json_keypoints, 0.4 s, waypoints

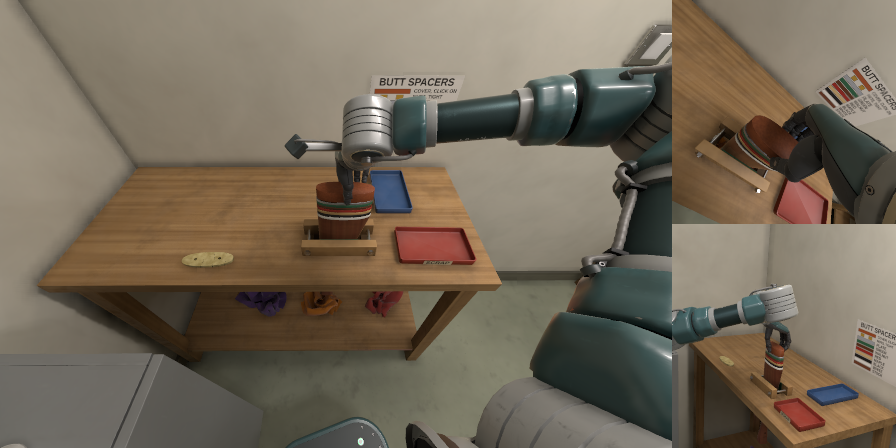R 531 -171 999, -1 -3 -100, 98 -21 0, 35, tips 16 21 124, 20 71 125, 3 69 125, -12 66 121, -28 65 109. Base. Head -18 48. Camera 131 -18 1368, 63 -21 -75, -30 -95 1
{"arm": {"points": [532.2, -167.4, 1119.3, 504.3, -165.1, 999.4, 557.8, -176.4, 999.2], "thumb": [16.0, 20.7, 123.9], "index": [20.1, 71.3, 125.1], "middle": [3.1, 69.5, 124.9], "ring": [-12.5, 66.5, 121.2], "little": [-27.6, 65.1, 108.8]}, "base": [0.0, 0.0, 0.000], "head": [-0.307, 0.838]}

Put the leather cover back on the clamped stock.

{"arm": {"points": [533.5, -168.1, 1121.8, 511.7, -167.4, 1002.2, 550.8, -175.6, 1001.6], "thumb": [20.8, 65.2, 102.7], "index": [20.2, 45.3, 116.1], "middle": [4.3, 56.7, 120.6], "ring": [-12.0, 61.0, 119.8], "little": [-27.5, 65.0, 108.8]}, "base": [0.1, 0.1, 0.001], "head": [-0.306, 0.837]}
